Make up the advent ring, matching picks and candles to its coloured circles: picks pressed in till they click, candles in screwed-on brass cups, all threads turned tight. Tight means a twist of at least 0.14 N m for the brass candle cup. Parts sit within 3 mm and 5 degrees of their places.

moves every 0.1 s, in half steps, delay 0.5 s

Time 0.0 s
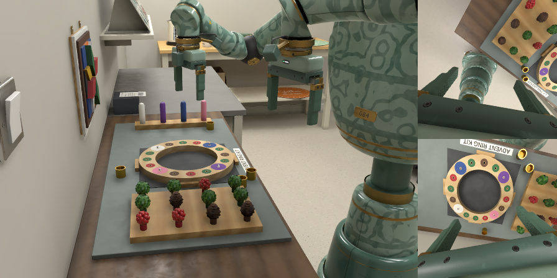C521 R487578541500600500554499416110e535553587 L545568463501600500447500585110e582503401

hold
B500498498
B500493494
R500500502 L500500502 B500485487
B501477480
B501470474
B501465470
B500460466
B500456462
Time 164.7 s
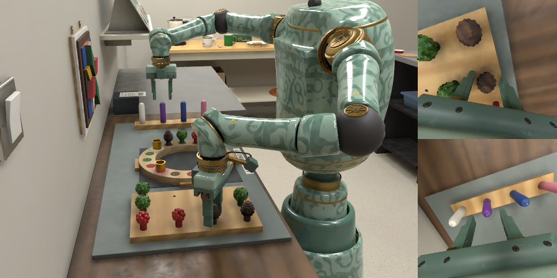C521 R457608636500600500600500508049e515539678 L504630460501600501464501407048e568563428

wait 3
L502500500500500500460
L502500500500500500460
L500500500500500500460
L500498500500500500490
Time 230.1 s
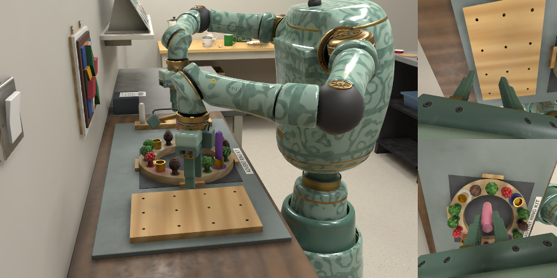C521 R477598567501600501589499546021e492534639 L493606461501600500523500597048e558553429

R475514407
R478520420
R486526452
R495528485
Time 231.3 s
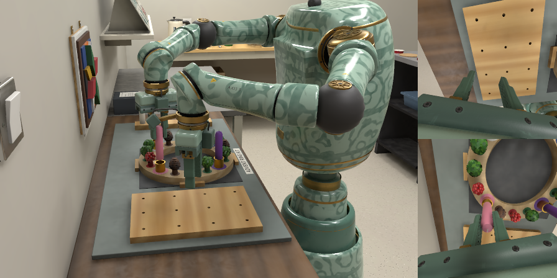C521 R467604524500600500589500546021e496541590 L493606461501600500523500597048e558553429

R502524500
R500528500
R500524500
R500516500
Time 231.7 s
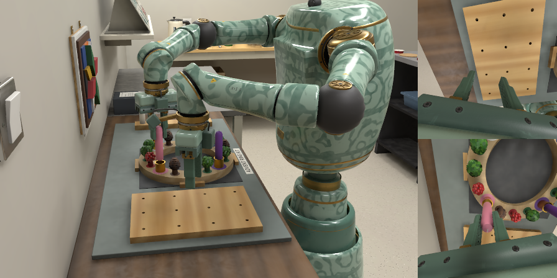C521 R466604525500600500589500545021e496541590 L493606461501600500523500597048e558553429

R502508500
hold
hold
R502502502500500500527
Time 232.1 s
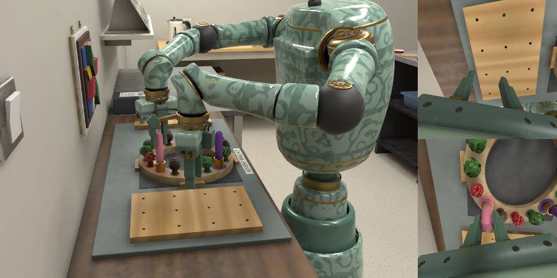C521 R466610525500600500590500544021e496544590 L493606461501600500523500597048e558553429

hold
R500502500
hold
R502476500
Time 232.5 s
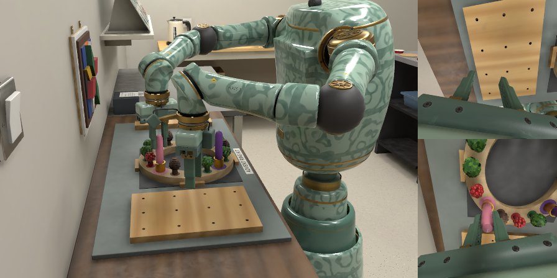C521 R466611525500600500590500544021e496545590 L493606461501600500523500597048e558553429

R502434500
R504416521
R506434559
R508462590
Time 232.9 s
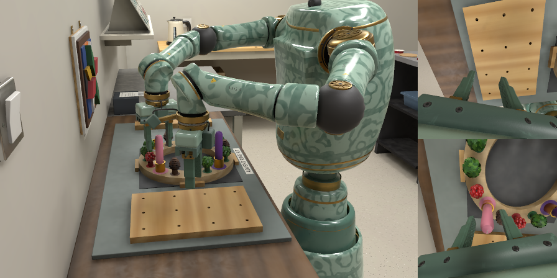C521 R466612525500600500590500544048e496545590 L493606461501600500523500597048e558553429

R509480602
R510490606
R510496606
R510500606
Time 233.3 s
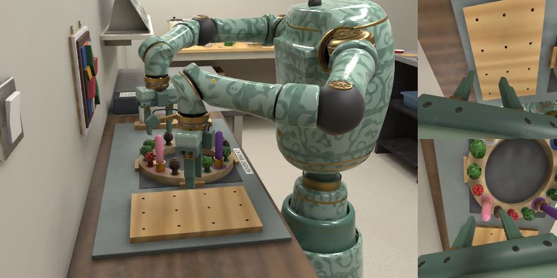C521 R467599528499600500590501544048e495538593 L493606461501600500523500597048e558553429

R510500608
R512502609
R512504607
R510504606
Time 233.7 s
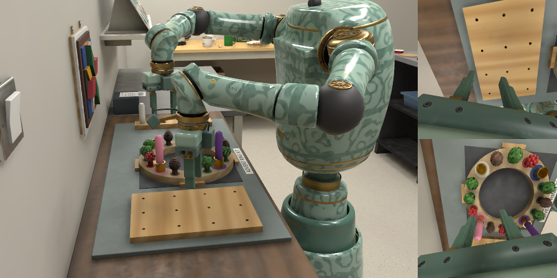C521 R468595549499600500590501544048e490533616 L493606461501600500523500597048e558553429

R510504606
R512506607
R512508609
R510510608
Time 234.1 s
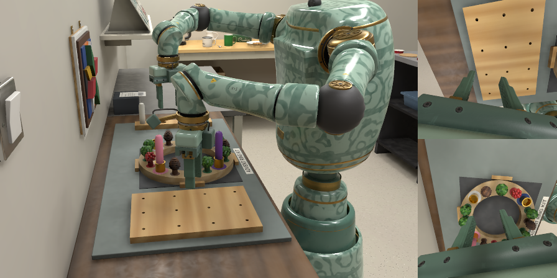C521 R471595572499600500590501544048e492532638 L493606461501600500523500597048e558553429

R510514606
R511516604
R511520604
R511528601
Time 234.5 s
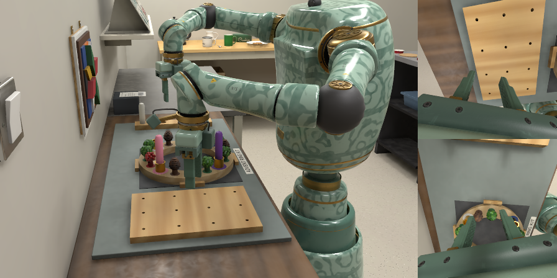C521 R473596594500600500590500544048e500532659 L493606461501600500523500597048e558553429

R510538596
R507550583e549516537
R505562562e534516524
R504564538e514518509
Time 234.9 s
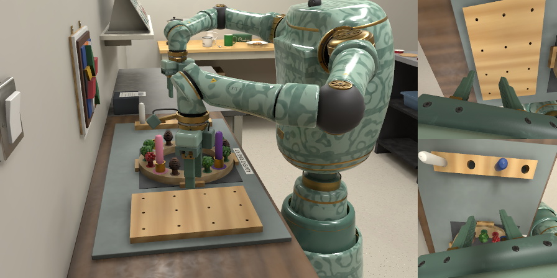C521 R474599617500600500590500544048e513535676 L493606461501600500523500597048e558553429

R503558515
R501540504
R500518500
R500502498
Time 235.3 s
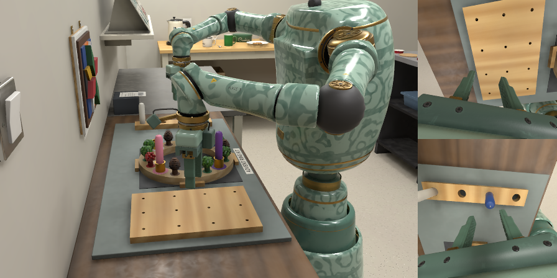C521 R476609636500600500590500544048e525539687 L493606461501600500523500597048e558553429

R502498498500502500500
hold
hold
R500498500500500500460
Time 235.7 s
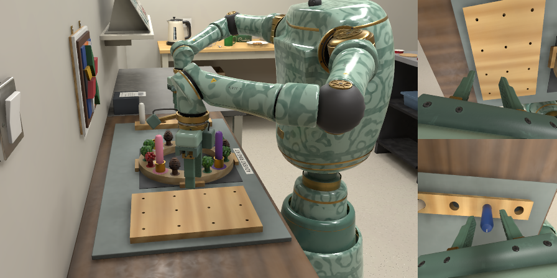C521 R476620640500600500590500544048e527542687 L493606461501600500523500597048e558553429

R500498500500500500460
R500498500500500500460
R502500500500500500479
hold
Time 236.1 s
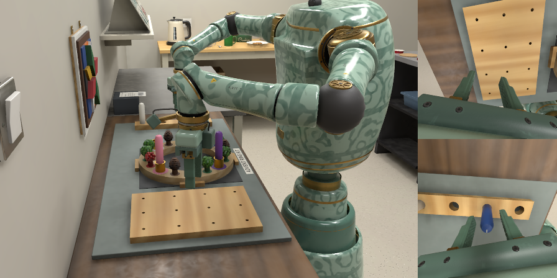C521 R477620640500600500590500544048e527542687 L493606461501600500523500597048e558553429

hold
R500478500
R500442500
R509430475
R526448434
R536468405
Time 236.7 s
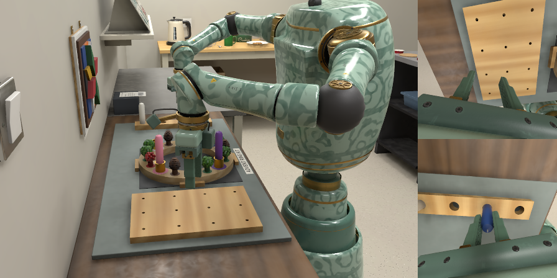C521 R477620640500600500590500544021e527542687 L493606461501600500523500597048e558553429

R538474396e449484463
R541476394e444482455
R541476394e440484446
R541476394e439484440
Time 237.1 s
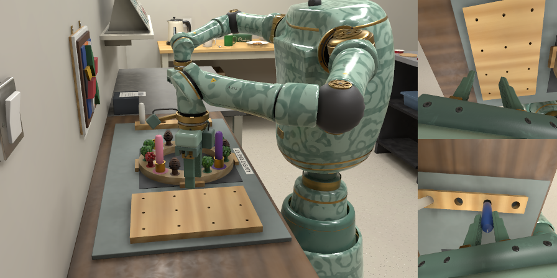C521 R477610638500600500590500543021e528540688 L493606461501600500523500597048e558553429

R540476396
R541478394
R541484392
R540496398
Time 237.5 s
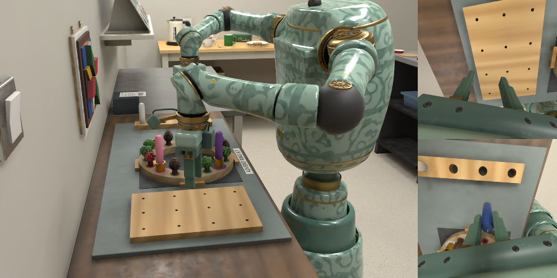C521 R485604616500600501590500544021e517537680 L493606461501600500523500597048e558553429

R533512411
R523526437
R512532470
R504526493
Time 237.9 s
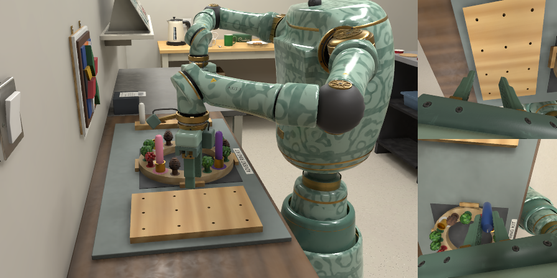C521 R494599594500600501590500543021e504534665 L493606461501600500523500597048e558553429

hold
hold
hold
R500506500500502500500
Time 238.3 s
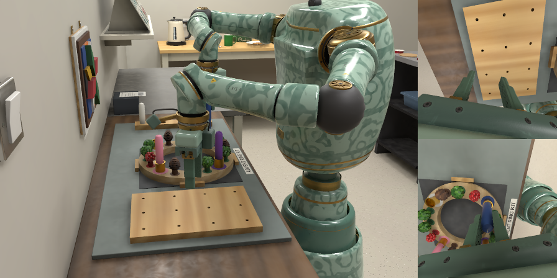C521 R501601576500600501590499544021e495536647 L493606461501600500523500597048e558553429

R500516500
R502524500500502502500
R502528500
R500524500
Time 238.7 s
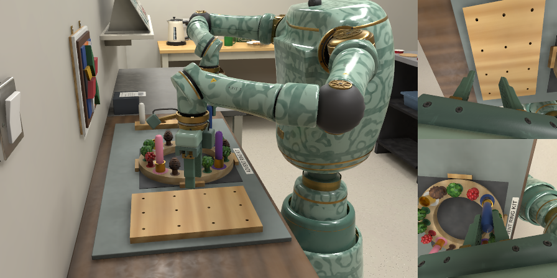C521 R501604575500600500590500544021e494538646 L493606461501600500523500597048e558553429

R500518500
hold
hold
L500500500
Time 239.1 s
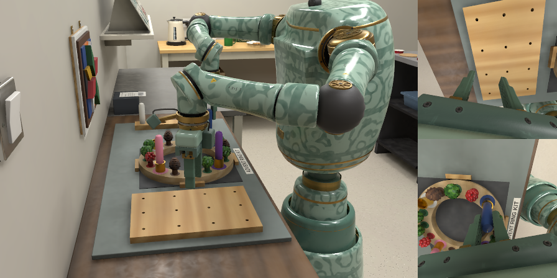C521 R502608575500600500591500542021e494540646 L493606461501600500523500597048e558553429

hold
R500504500500500500527
hold
hold
hold
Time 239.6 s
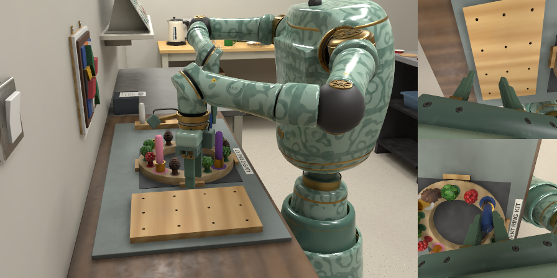C521 R501611575500600500591500542021e494543646 L493606461501600500523500597048e558553429

R502490500
R502454500
R497420505e506446511
R474424527
R447450550
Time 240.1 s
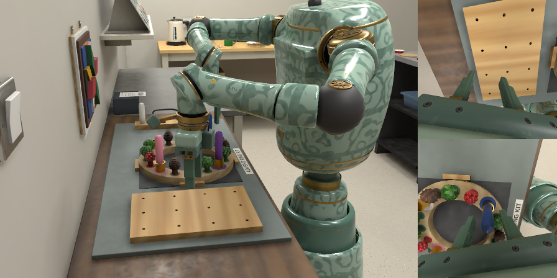C521 R501612575500600500591500542048e494543645 L493606461501600500523500597048e558553429

R429480567
R421500573
R421510575
R421514575
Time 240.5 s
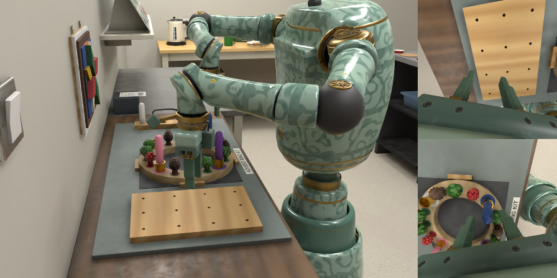C521 R501603575499600500591500542048e494537647 L493606461501600500523500597048e558553429

R419516575
R419518575
R421518573
R421518573
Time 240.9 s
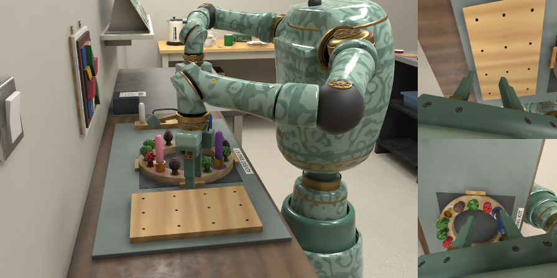C521 R487597588500600500591500542048e500533659 L493606461501600500523500597048e558553429

R421518573
R421520573
R421524573
R424530570
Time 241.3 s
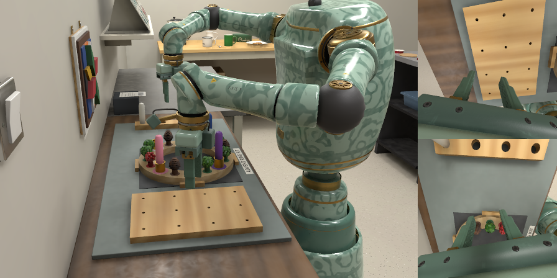C521 R469600604500600500591500542048e505534666 L493606461501600500523500597048e558553429

R434542560
R449554547
R472556527
R492550509
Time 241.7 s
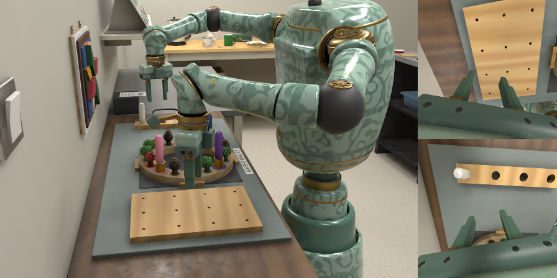C521 R452604619500600500591500542048e506537668 L493606461501600500523500597048e558553429

R500530500
hold
R500500498500502500500
hold
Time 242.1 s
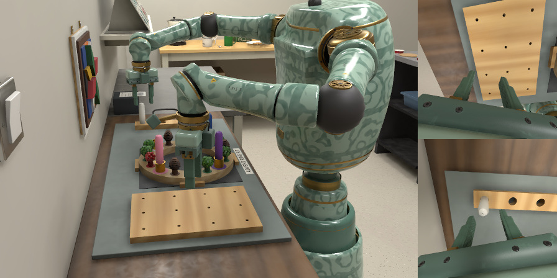C521 R438613632500600500591500542048e502542663 L493606461501600500523500597048e558553429

R500500500500500500500
hold
R502500500500500500460
R502498500500500500460
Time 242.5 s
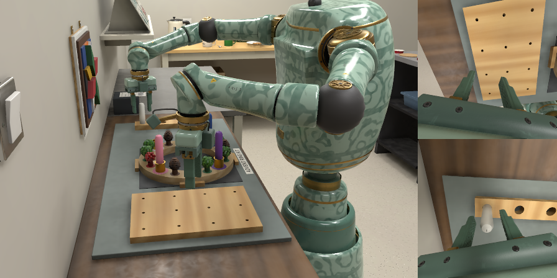C521 R437619634500600500591500542048e501545662 L493606461501600500523500597048e558553429

R502498500500500500460
hold
R500492500
R500460500
R504428493
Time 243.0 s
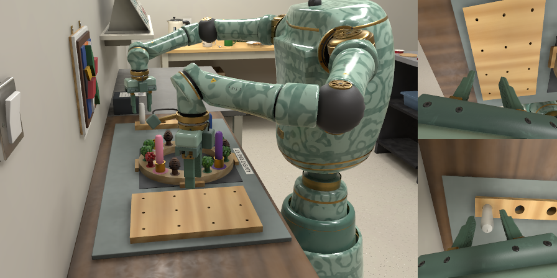C521 R437620633500600500591500542040e501545662 L493606461501600500523500597048e558553429

R515428458e502456500
R526448424
R533468401
R534480395
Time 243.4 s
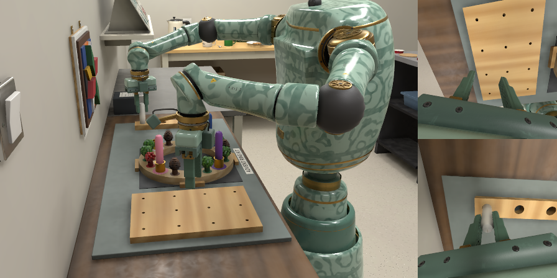C521 R437619633500600500591500542021e501545662 L493606461501600500523500597048e558553429

R535486393
R537488393
R537488393
R535488393
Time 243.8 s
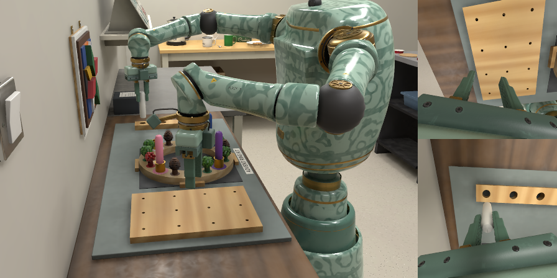C521 R440606625500600500591500542021e501537662 L493606461501600500523500597048e558553429

R535488393
R537490393
R533496401
R528504414
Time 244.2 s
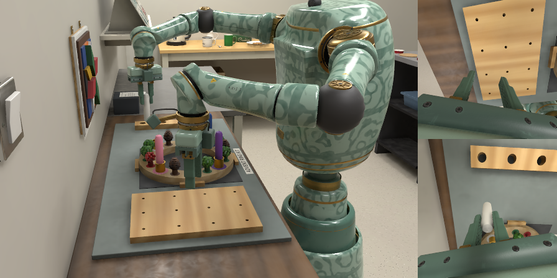C521 R447602602500600501591500542021e497536654 L493606461501600500523500597048e558553429

R517514448
R508522483
R502518500
hold
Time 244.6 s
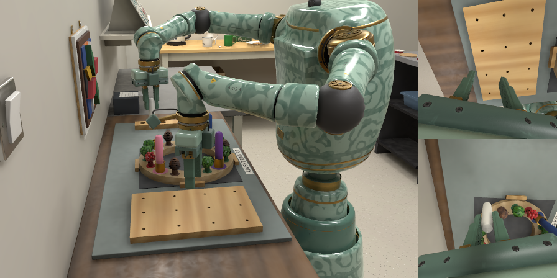C521 R455600579500600501591500541021e493535640 L493606461501600500523500597048e558553429

hold
hold
R502506502500502500500
R501516504
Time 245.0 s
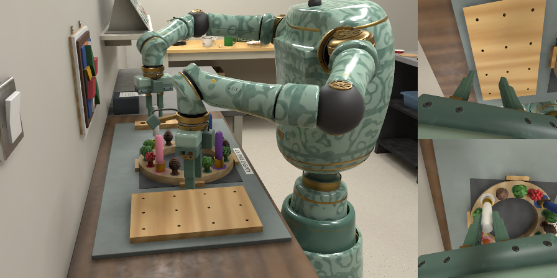C521 R459603567500600501591500542021e491537631 L493606461501600500523500597048e558553429

R502524502
R500526500
R500524500
R502518500
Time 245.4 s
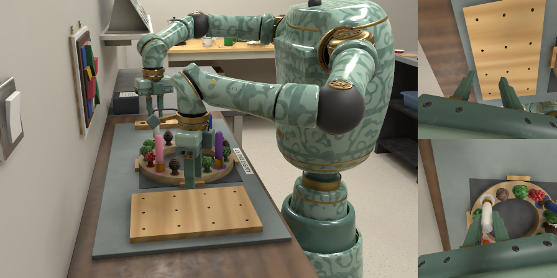C521 R459604567500600500591500542021e491538632 L493606461501600500523500597048e558553429

R502508500
hold
hold
R502500500500502500527
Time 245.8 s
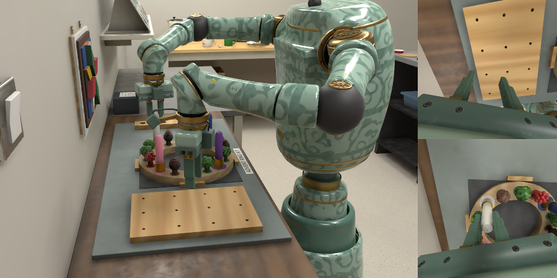C521 R459609567500600500591500541021e490540632 L493606461501600500523500597048e558553429

hold
R500500500500500500500
hold
R502476500
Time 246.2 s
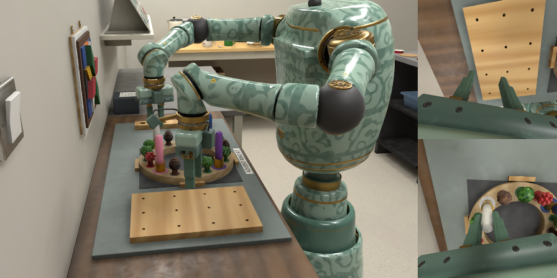C521 R459611567500600500591500541021e490542631 L493606461501600500523500597048e558553429

R502434500
R505414517
R510430549
R514458577
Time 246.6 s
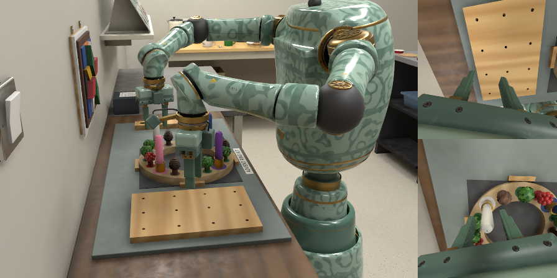C521 R459611567500600500592500540048e490542631 L493606461501600500523500597048e558553429

R517478592
R520492598e533486587
R520500598
R520502598
